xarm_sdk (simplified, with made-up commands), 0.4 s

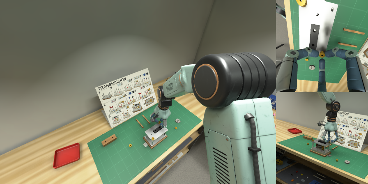R 470 17 92, 0 1 -100, 98 17 0, 19, tips 0 -17 133, 15 9 133, -15 9 132. Base. Camera 57 201 725, 75 -8 -66, -11 -99 0
arm.set_servo_cartesian([470.4, 16.5, 92.2, 179.9, -0.3, 100.0])
arm.set_gripper_position(111)
arm.move_thumb(0.0, -17.5, 132.8)
arm.move_index(14.9, 8.7, 132.6)
arm.move_middle(-14.8, 8.7, 132.2)
base.move(0.0, 0.0, 0.0)

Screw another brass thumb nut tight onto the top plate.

arm.set_servo_cartesian([470.5, 16.6, 91.5, 180.0, 0.0, 155.2])
arm.set_gripper_position(112)
arm.move_thumb(0.0, -17.4, 132.9)
arm.move_index(15.1, 8.9, 132.7)
arm.move_middle(-14.9, 8.8, 132.2)
base.move(0.0, 0.1, 0.0)
